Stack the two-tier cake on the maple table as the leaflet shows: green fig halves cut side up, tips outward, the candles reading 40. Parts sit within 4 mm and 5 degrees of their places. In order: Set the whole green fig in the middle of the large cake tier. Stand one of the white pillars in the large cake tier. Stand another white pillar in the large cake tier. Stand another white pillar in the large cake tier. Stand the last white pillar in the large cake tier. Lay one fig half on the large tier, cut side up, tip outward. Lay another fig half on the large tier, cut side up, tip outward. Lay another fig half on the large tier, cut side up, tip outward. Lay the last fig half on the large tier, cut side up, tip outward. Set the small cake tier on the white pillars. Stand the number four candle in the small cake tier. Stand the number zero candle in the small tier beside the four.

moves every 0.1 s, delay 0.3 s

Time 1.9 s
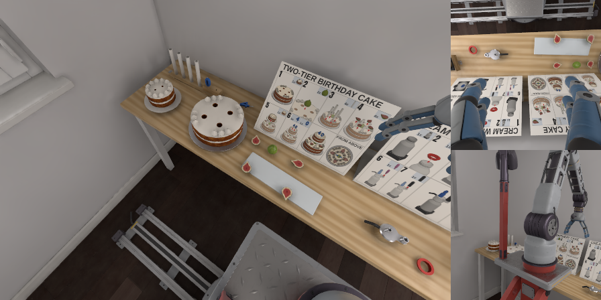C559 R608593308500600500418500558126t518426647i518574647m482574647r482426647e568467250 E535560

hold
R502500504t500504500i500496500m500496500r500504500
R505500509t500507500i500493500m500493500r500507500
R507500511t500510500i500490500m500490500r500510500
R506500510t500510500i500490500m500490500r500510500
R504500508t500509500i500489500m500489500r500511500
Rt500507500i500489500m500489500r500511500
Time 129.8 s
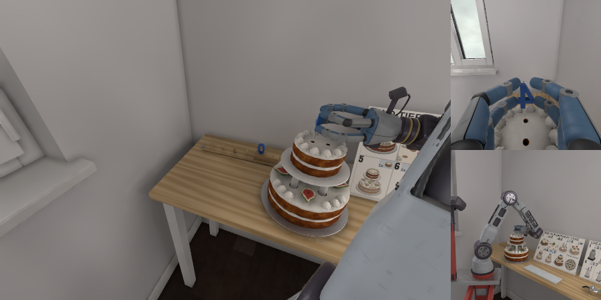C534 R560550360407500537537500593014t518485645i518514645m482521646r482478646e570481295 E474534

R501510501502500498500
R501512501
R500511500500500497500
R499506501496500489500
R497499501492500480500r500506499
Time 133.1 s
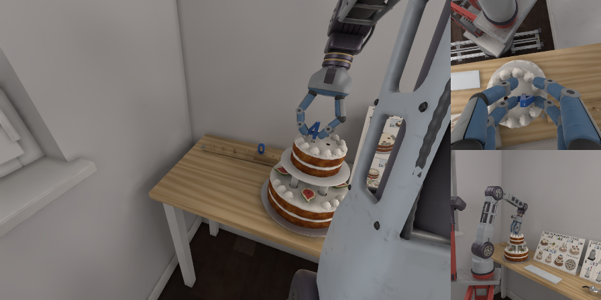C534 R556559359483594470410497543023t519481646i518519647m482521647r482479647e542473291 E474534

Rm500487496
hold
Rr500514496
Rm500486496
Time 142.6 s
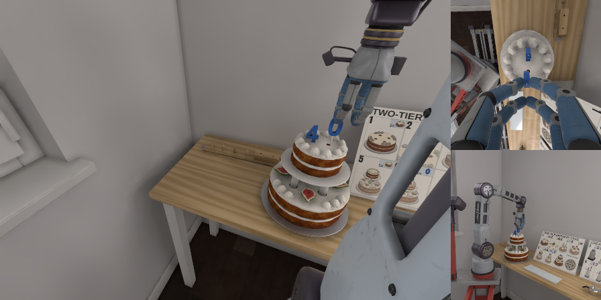C534 R570548354497600503537498593005t519491647i518513646m482506646r482494645e536470268 E474534

R500509500
hold
hold
hold
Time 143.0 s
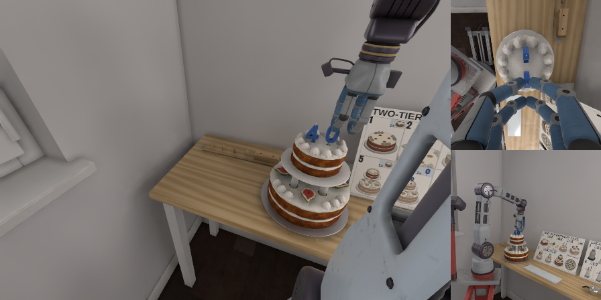C534 R570555354496600504537498593005t519491647i518513646m482506646r482494645e536470268 E474534

Rt500504498i500494498m500495498r500505498
R500500500500501500500t500501500i500499500m500499500r500501500
Rt500499500i500501500m500501500r500499500
R500500500500500500500
Rt500499499i500501499m500501499r500499499
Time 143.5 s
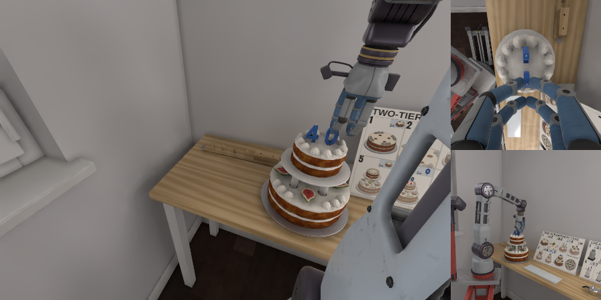C534 R570555355497600504538497593006t519491647i518513647m482506646r482494646e536470269 E474534

R500499500t500499500m500501500r500499500
R500492500t500495500i500505500m500505500r500495500
R500485500t500492500i500508500m500510501r500490501
R500482500t500492500i500508501m500511501r500489501
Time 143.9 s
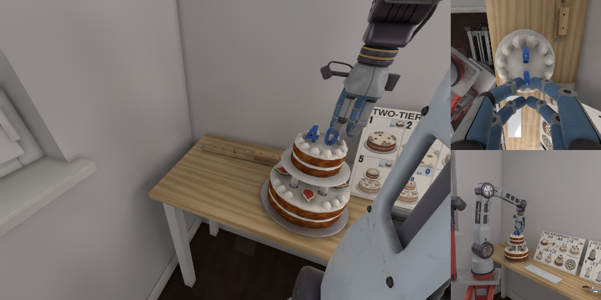C534 R570555354497600504538497593009t519489647i518515646m482508646r482492645e536470268 E474534

R500484500
R500490500i500501500
Rt500499500i500499500m500502500r500498500
Ri500497500
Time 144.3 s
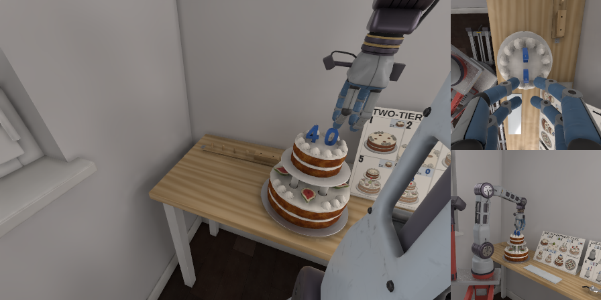C534 R570548354497600504538497593025t519481647i518522647m482518647r482482647e536470267 E474534

hold
hold
R500490498t500497500i500503500m500503500r500497500
R499479496t500493500i500507500m500507500r500493500
R496470490t500490500i500510500m500510500r500490500
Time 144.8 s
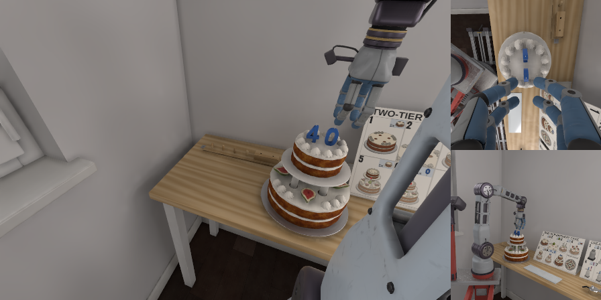C534 R570547354497600504538497593024t519480647i518520647m482520647r482480647e535470267 E474534

R494467485t500489500i500511500m500512500r500488500
R491467478t500489500i500512500m500512500r500488500
R490473475t500489500i500512500m500512500r500488500
R490481476t500489500i500512500m500512500r500488500
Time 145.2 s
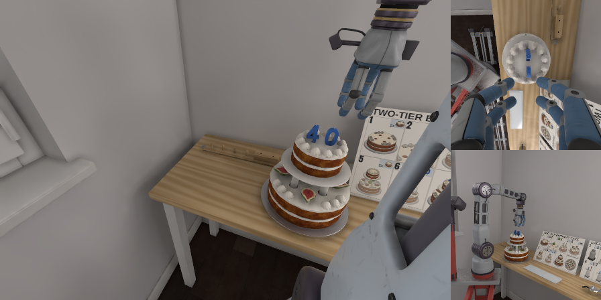C534 R569536351497600505538497593042t519471647i518529647m482528647r482471647e533470262 E474534

R493489482t500488500i500512500m500512500r500488500
R496495490t500488500i500512500m500512500r500488500
Rt500488500i500512500m500512500r500488500
Rt500489500i500512500m500512500r500488500
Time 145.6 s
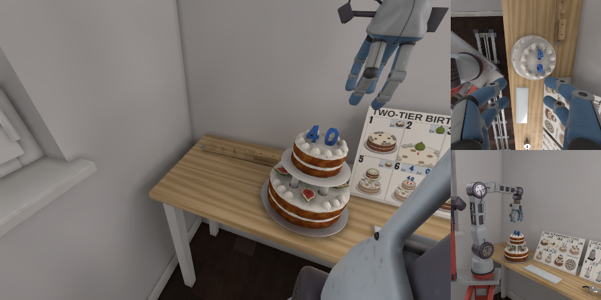C534 R565528341497600505538497593069t519457647i518542647m482542647r482458647e529470253 E474534

R500500500
hold
hold
hold
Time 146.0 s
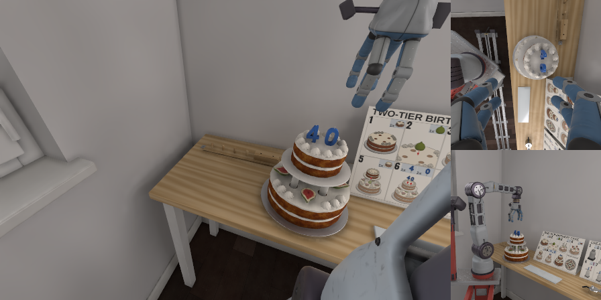C534 R565527340497600504538497593097t519443647i518556647m482556647r482444647e529470252 E474534

R496500508t500506500r500501500
R491501516499500499500t500510500i500496500m500496500r500504500
R488506520t500512500i500493500m500493500r500508500
R489510519499499499500i500490500m500490500r500511500
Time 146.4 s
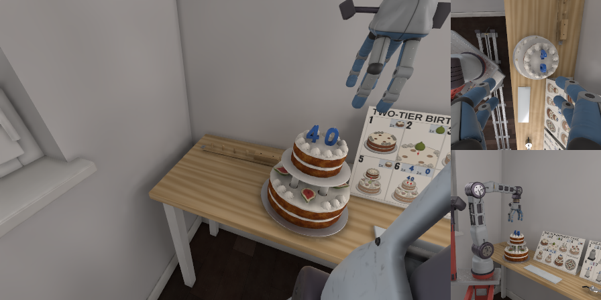C534 R564527342497600504538497593098t519443647i518558647m482557647r482443647e529470253 E474534

R490515518t500505500i500490500m500489500r500511500
R490518517499500500500i500489500m500489500r500511500
R491519515499500499500t500503500i500489500m500489500r500511500
R492520514t500504500i500489500m500489500r500512500
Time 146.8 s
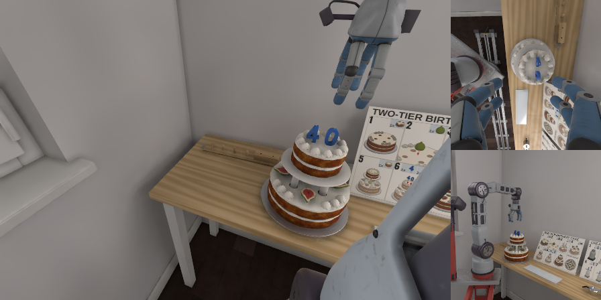C534 R560531349498600502537498593078t519455647i518549647m482548647r482453647e532470259 E474534

R492520513t500506500i500489500m500489500r500512500
R493521513499500500500t500507500i500488500m500488500r500512500
R493521513t500509500i500488500m500488500r500512500
R493521513t500510500i500488500m500487500r500512500
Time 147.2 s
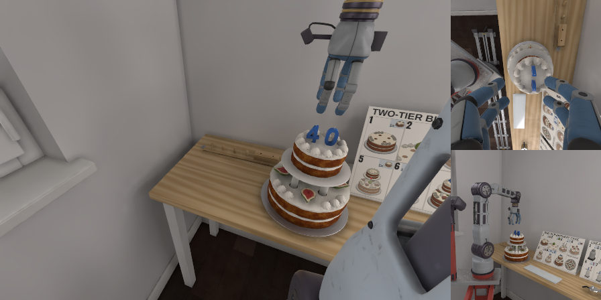C534 R556539355499600501537499593061t519459647i518536647m482536647r482466647e534470264 E474534

R493519511500500499500t500511499i500494499m500494499r500506499
R494517509t500512499i500494499m500494499r500505499
R497511505t500503499i500497499
Rt500503499i500492498m500492498r500508498
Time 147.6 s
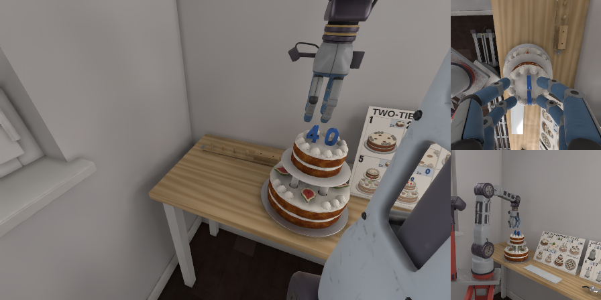C534 R554548361500600500537500593037t519471647i518523647m482522647r482479647e535470270 E474534

Rt500501500i500499500m500499500r500500501
Rt500504501i500499501m500500501r500500501
Rt500503501i500501501m500502501
Rt500499500m500500501
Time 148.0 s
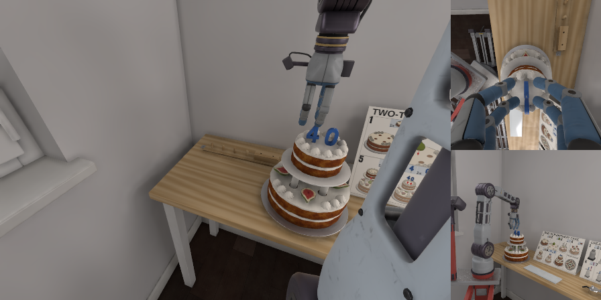C534 R553551362500600500537500593025t519476646i518518645m482517645r482484645e536470272 E474534

Rt500504499i500494498m500494498r500506498
Rt500502500i500499500m500501500r500499500
R500501501i500501500m500501500r500499500
R500506501500499500500
R500511500500498500500
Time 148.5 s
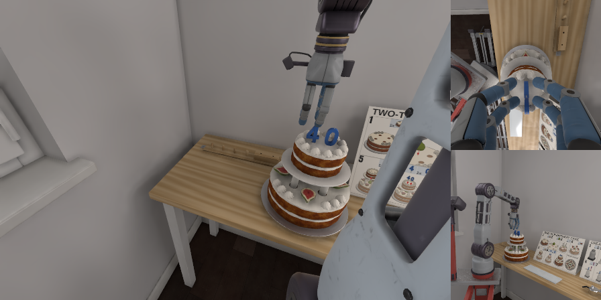C534 R553551362500600500537500593021t519480646i518517646m482516646r482484646e536470271 E474534

R500514499500498500500
R500513500500498500500t500502500i500499500m500499500r500501500
R500508500t500505500i500496500m500495500r500505500
R500503500t500505500
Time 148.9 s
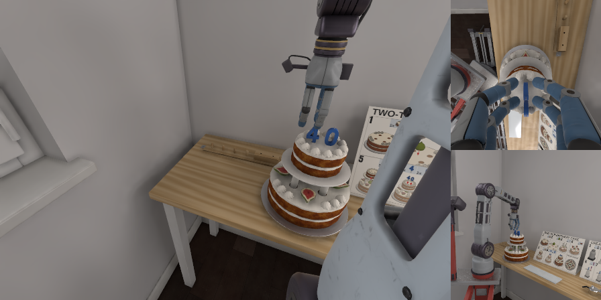C534 R553554362500600500535500594022t519481647i518519646m482519646r482482646e536470272 E474534

Rt500505500i500496500m500495500r500505500
Rt500505500i500496500m500495500r500505500
Rt500505500i500496500m500495500r500505500
Rt500505500i500496500m500495500r500505500
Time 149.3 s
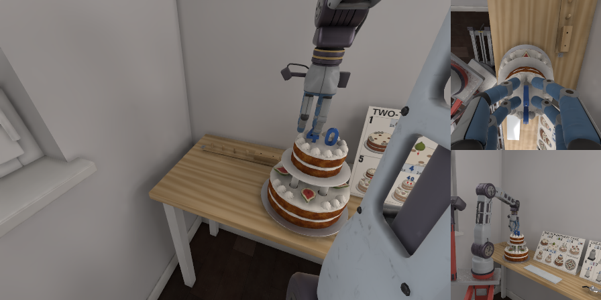C534 R553557362500600500534500594015t519485647i518516646m482515647r482485647e536470273 E474534

Rt500505500i500495500m500499500r500500499
Rt500505500i500495500m500500499r500500499
Rt500504500i500495500m500500499
Ri500495500
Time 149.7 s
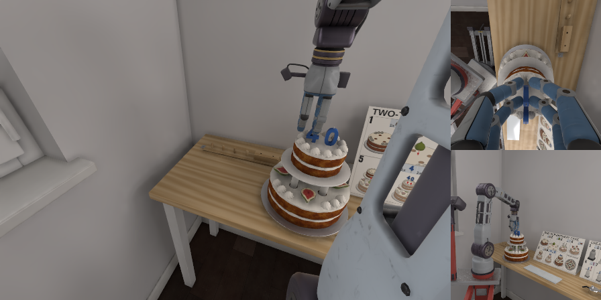C534 R553557362500600500534500594004t519491647i518512646m482512647r482488647e536470273 E474534

Rt500502499i500498499m500497499r500503499
Rt500505497i500493496m500491497r500508497
Rt500504498i500496497m500494498r500505498
hold
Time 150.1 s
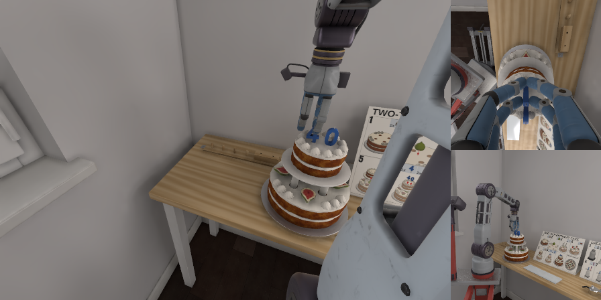C534 R553557362500600500534500594000t519494647i518508647m482512647r482488646e536470273 E474534

R501499500501500502500
R502499499501500504500
R504499499501500506500
R504499499501499506500
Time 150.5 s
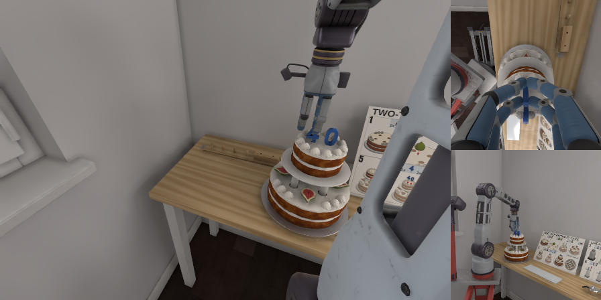C534 R553557362500600500534500594000t519495646i518508646m482511646r482488646e536470273 E474534

R504499499502500505500
R503499499502500504500
R502499500501500503500t500502498
R501500500
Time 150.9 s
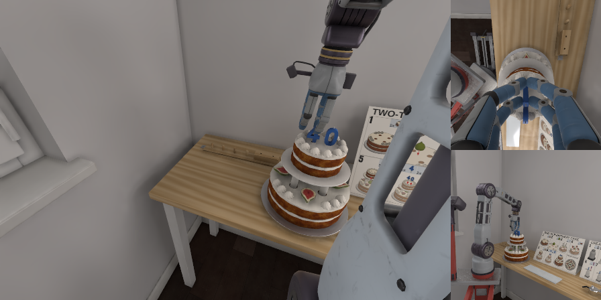C534 R554556362492600502533501594000t519495646i518508646m482511646r482488646e536470272 E474534

Rt500502499
hold
hold
hold
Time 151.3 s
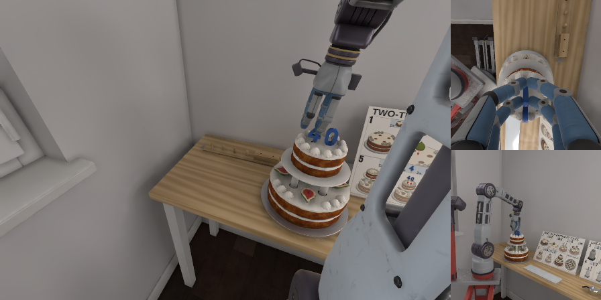C534 R555556362489599503533501594000t519495646i518508646m482511646r482488646e537470272 E474534

R500501500
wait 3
Rt500501499i500498499m500496499r500503499
Rt500494500i500504500m500502500r500499500
Rt500487500i500511501m500507500r500494500
Rt500486500i500512501m500509500r500492500
Rm500508500
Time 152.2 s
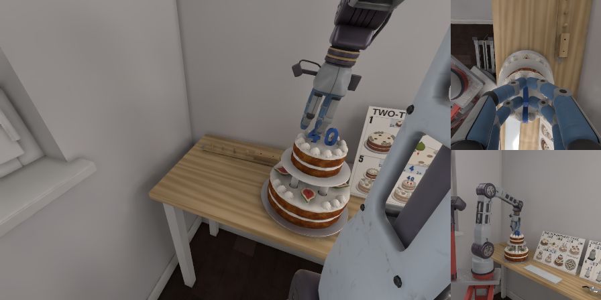C534 R555556362489599503533501594000t519495646i518508646m482511646r482488646e537470272 E474534

R500499500t500496500
R500492500m500502500
R500485500
R500482500
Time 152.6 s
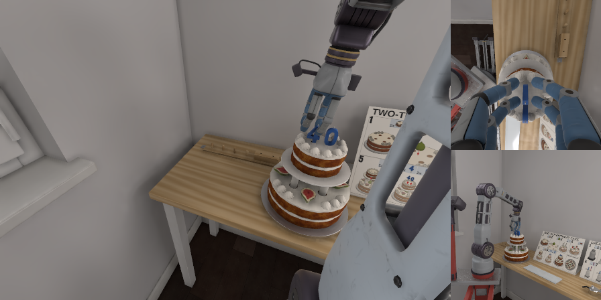C534 R555556362489599503533501594023t519481646i518519647m482519646r482481646e537470272 E474534

R500484500
R500490500
hold
hold
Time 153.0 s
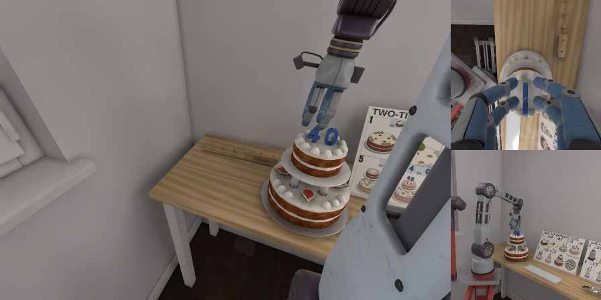C534 R555550361489599503533501594024t519480646i518520647m482520646r482480646e536470271 E474534

hold
hold
R499490498t500496500i500504500m500504500r500496500
R498479496t500492500i500507500m500507500r500493500
R496469491t500489500i500510500m500510500r500490500
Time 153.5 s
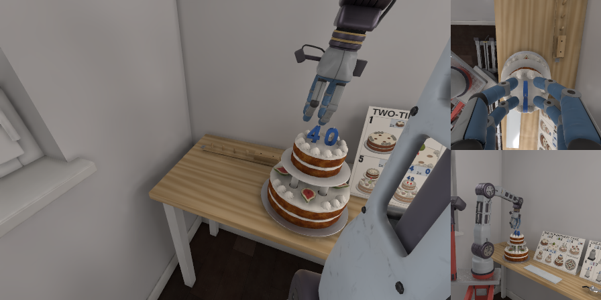C534 R555549362489599503533501594024t519480646i518520647m482520646r482480646e536470271 E474534

R494467485t500489500i500511500m500511500r500488500
R492467478t500489500i500512500m500512500r500488500
R490473475t500489500i500512500m500512500r500488500
R491481477t500489500i500513500m500513500r500488500
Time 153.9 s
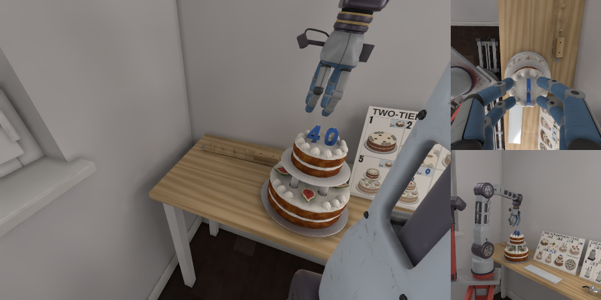C534 R553538358489599504533500594044t519470646i518529647m482529647r482471646e535470266 E474534

R493489482t500488500i500512500m500512500r500488500
R496495490t500488500i500512500m500512500r500488500
Rt500488500i500512499m500512500r500488500
Rt500490500i500511499m500511500r500489500
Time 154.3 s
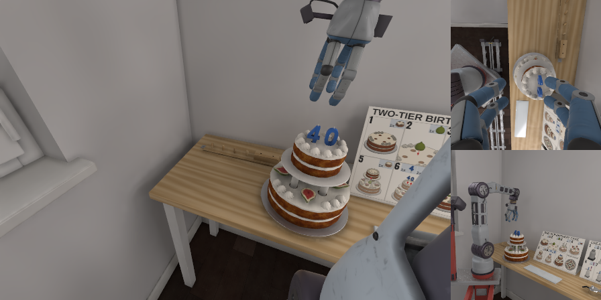C534 R549529348489599504533500594071t519456646i518543647m482543647r482457647e532470256 E474534

Rr500492500
hold
Ri500502500
hold
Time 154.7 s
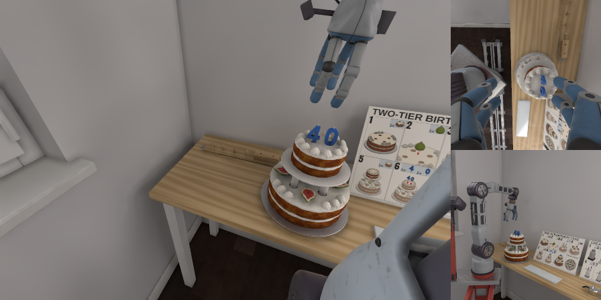C534 R549529348489599503533501594097t519443647i518556646m482556647r482444647e532470255 E474534

hold
hold
hold
hold
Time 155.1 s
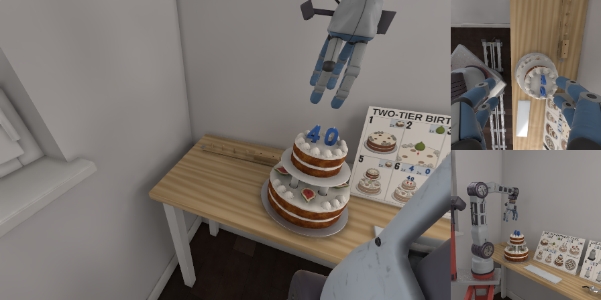C534 R549529348489599503533501594100t519442647i518558646m482557647r482442647e532470255 E474534

hold
hold
hold
hold
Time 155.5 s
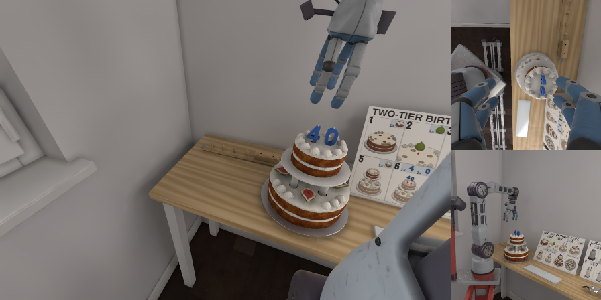C534 R549529348489599503533501594100t519442647i518558646m482557647r482442647e532470255 E474534

done
